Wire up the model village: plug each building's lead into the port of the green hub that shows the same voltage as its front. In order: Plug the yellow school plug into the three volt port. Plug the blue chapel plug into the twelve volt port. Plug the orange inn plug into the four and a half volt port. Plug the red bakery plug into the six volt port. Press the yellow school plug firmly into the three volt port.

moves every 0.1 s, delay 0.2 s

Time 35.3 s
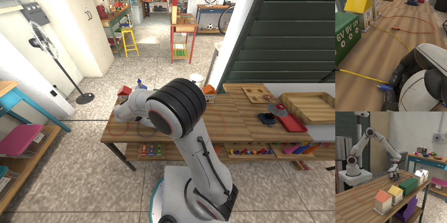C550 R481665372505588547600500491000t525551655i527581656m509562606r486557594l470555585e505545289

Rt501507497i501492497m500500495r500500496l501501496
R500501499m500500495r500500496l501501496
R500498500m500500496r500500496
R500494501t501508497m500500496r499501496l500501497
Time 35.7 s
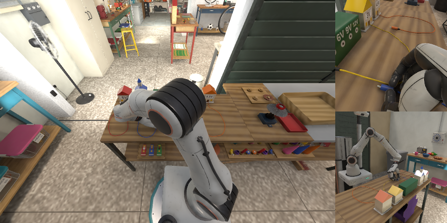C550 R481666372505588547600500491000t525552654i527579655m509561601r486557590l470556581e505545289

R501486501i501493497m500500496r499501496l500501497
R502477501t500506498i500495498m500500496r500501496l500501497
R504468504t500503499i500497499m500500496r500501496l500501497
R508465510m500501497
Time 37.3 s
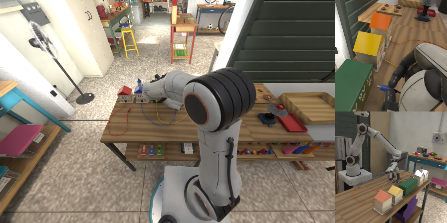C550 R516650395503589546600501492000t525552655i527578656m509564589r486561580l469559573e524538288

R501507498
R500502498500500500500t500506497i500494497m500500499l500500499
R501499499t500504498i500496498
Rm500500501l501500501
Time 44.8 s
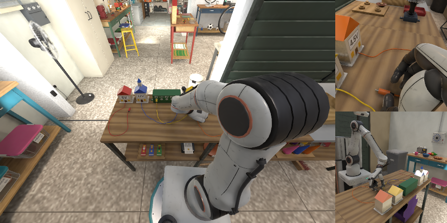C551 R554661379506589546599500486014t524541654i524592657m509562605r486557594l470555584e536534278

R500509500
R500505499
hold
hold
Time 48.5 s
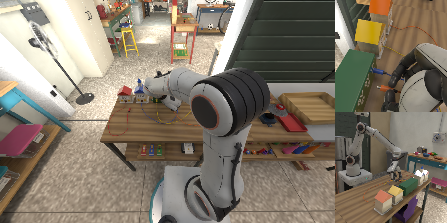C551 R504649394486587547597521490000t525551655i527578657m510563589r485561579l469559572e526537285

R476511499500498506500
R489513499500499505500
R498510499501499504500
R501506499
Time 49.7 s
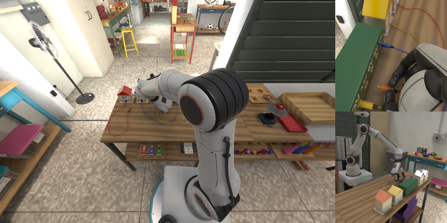C551 R490655395476586546595531492000t525551655i526578657m509564590r485561580l469559573e521539289

R500498509496501500500
R500499505497501500500i501495498r500500499
R501499502498500500500i501496498m500501499
Rm500501500
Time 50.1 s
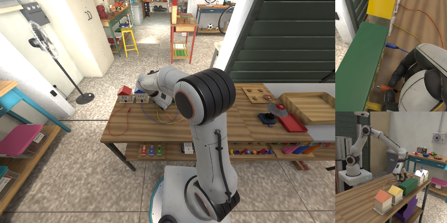C551 R489655399477589539595530488000t525551655i526578657m509563591r486561581l469559573e519542294

hold
Rm500500501r500500501
Ri501495498l501499501
R500499501t501507496i501493496
R500498503t501508496i501492496m500500499r500500499l500500499
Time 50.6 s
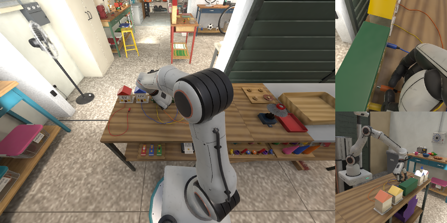C551 R489655400477590538595530488000t525551655i526578657m509564591r486560581l469559573e519543295

R501498503t501509496i501491496r500501498
R502499502m500500498
R502500503
R501499504
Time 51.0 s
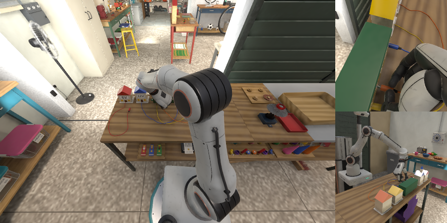C551 R489655401477590538595529488000t525551655i526578657m509564591r486561581l469559573e519543296

R501499504t502510496i502491495r499500499
R501499504t502511495i502489494
R500499504t503513494i502488493
Rt504515493i503486492
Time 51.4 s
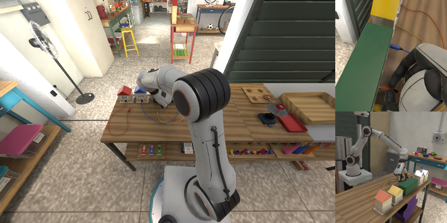C550 R490655402477590538595529487000t524551655i526578657m510564589r486561580l469559573e518544297

Rt504517492i503485491
R501499503t504518491i503483490
hold
R501499505i503483489
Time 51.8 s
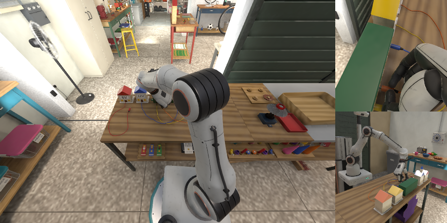C550 R489655403477590538595529487000t524552655i526578657m510564589r485561580l469559573e518544298

R500498507i499482488
R500499507
R501500506
R501499507
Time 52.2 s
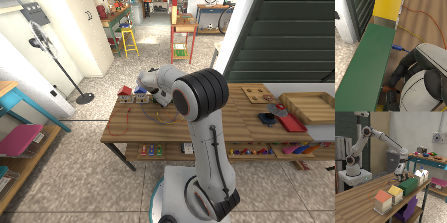C550 R489655404477590538595530487000t522552654i526578657m510564589r485561580l469559573e518544298

R501499508t507517491i504483489
hold
Rt505517492i504482489
hold
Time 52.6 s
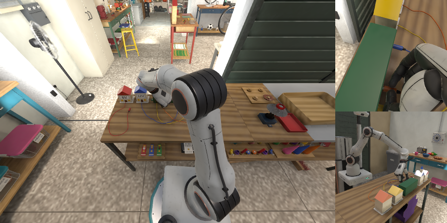C550 R489655405477590538595529487000t522552654i526578657m510564589r485561580l469559573e518545299

hold
R501498500
R501498497
R501499496
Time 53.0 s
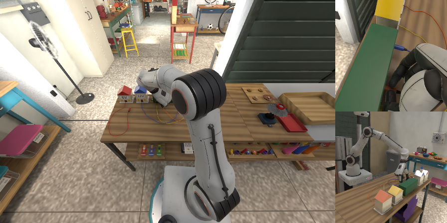C550 R489655405477590538595530488000t523552655i526578658m510564589r485561580l469559573e518545299

hold
hold
R501498498t502514493i503487492
Rt501505498i501495498
R502499499t500499500i500501500
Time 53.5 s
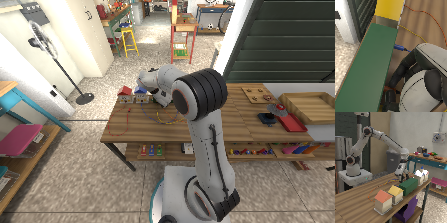C551 R489655405477590538595530488000t524552655i526578658m510564589r485561580l469559573e518545298

Rt500498500
R501498499t500498500i499502500
R501497498t500497500i499503500
R501494498t500495500i499507500m500499502r500499502l500499502
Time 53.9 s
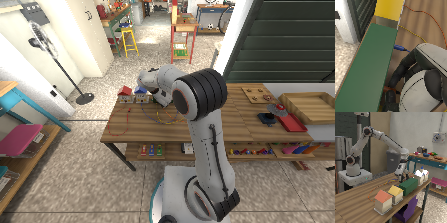C551 R490655405477590538595530488000t523551655i526579658m510564589r485561580l469559573e518545299

R501490497t501490500i499512499m500499508r500500505l500500504
R499483494t501492500i499510499m500497510r500498505l501498504
R494478491t500496500m499498510r500497509l502498508
R480480488500500499500m499500508l501498506
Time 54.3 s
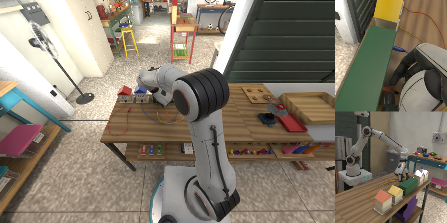C551 R490653404477590538595530488008t524545655i525586657m510563592r485560582l468558574e518544297

R467486486501500497500t500501500r500499507l500500504
R457493484501500495500l500500503
R452498483502499495500m500500502
R451501483502499495500r500500501
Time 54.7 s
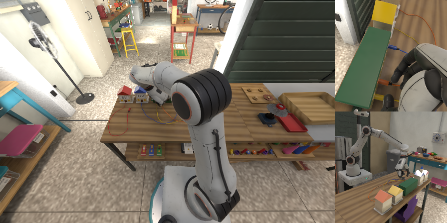C551 R481645400479590538595528488015t524541655i524592657m509561604r486557591l469556582e516543294

R452502484502499495500l501499501
R450502484502499495500
R450502483502499495500m500501500
R451501483502499496500
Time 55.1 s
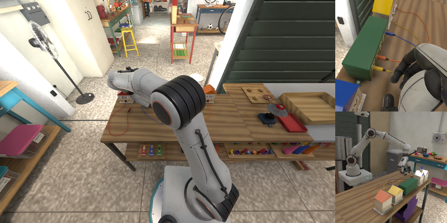C551 R461645393486590541597520489014t524541655i524593657m509561605r486557593l469556584e505548295

R451502484502498496500
R454507486502498495500
R458513488502499495500
R471521493502499495500
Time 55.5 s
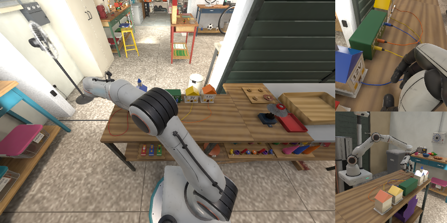C551 R440645386493590543599512491014t524541655i524593657m509562605r486557594l470555585e490558296

R486525499502498496500
R495522503502498496500
R499515502503498496500
R500507500502499497500
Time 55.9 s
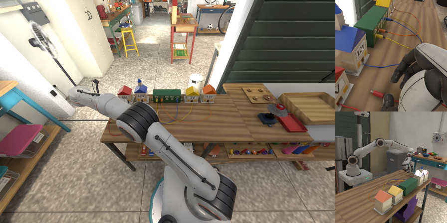C551 R427653383500589545600504492015t524541655i524593657m509562605r486557594l470555585e479572298

hold
hold
hold
R504502504500503500500
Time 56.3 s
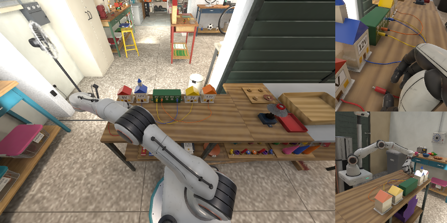C551 R427657384504588547600499494015t524541655i524593657m509562605r486557594l470555585e476576298

R506506509500506500500
R506511511500506501500
R504514508500506501500
R503513504500504500500
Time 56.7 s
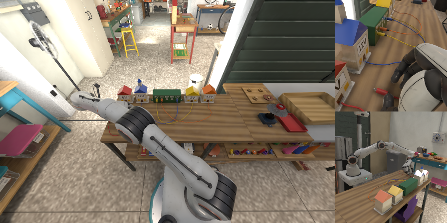C551 R428659386506588546599499489015t524541655i524593657m509562605r486557594l470555585e475579301

R502512501500502500500
R501508499
R501504499
R501502499
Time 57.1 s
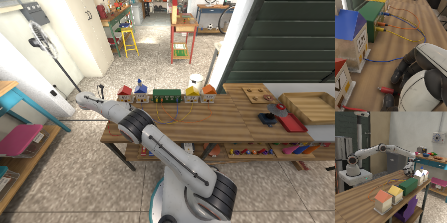C551 R429665388508589546599500483015t524541655i524593657m509562605r486557594l470555585e474586304

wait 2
Rt500504500i500495500
R501501499
hold
Rt499502500i500496500
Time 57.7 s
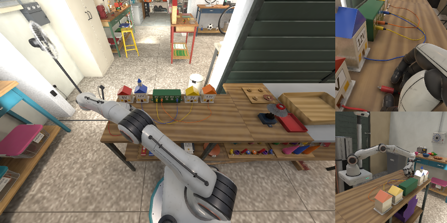C550 R429666388508589546599500483013t524542655i525591656m509562605r486557594l470555585e473586304

Rt499502500i500496500
Rt499502500i500496500
Rt500503500i501496500
Rt500503500i501496500
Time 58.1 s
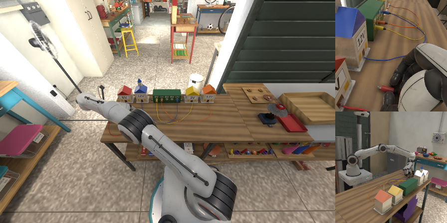C551 R429666388508589546598500483007t525546654i525586656m509562605r486557594l470555585e473586304

Rt499504500i500495500
Ri500496500
Rt499503500i500495500
Rt500499500
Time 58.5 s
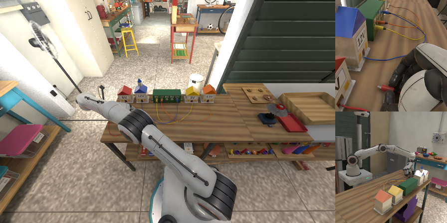C551 R429666388508589546598500483002t525549654i526582656m509562605r486557594l470555585e473586304

Rt500501499i500498499l500500499
R501500499t500505498i501496497m500500496r500500496l501501497
R500497499t500508497i501494496l501501496
R501492499m500500495r500500496l501501496
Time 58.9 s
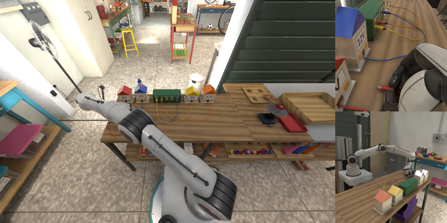C551 R429666388508589546598500483000t525549654i526579657m509562605r486557594l470555584e473586304

R501483499t501505498i501495498m500500495r500500496l501501496
R502475500t500503499i500498499r500501496
R504467502501499501500i500497499m500500496r500501496l501501497
R509464505501499503500m500500496r500501496l500501497
